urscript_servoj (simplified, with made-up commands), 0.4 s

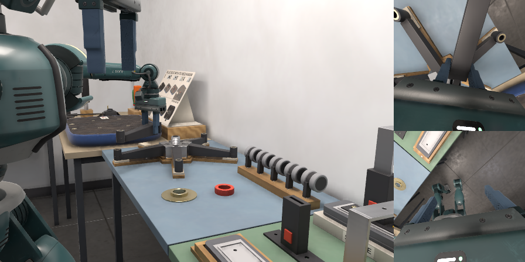R joints 151 46 -117 106 -47 99 -127, 358 -213 384, 0 0 -100, 0 -100 0, 110. L joints 85 122 -87 115 -88 88 58, 195 560 134, -1 0 -100, -91 41 1, 37. Torso joints 322. Base. Camera 539 -689 391, -13 97 -20, 99 14 1
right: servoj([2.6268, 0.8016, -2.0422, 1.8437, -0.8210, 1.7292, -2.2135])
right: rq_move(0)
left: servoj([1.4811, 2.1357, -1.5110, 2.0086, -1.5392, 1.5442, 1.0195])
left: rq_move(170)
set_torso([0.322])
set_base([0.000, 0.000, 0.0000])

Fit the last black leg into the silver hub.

right: servoj([2.6274, 0.8013, -2.0417, 1.8422, -0.8202, 1.7306, -2.2143])
left: servoj([1.4940, 2.1112, -1.5181, 1.9167, -1.5470, 1.5502, 0.6493])
left: rq_move(192)
set_base([0.000, 0.000, -0.0002])
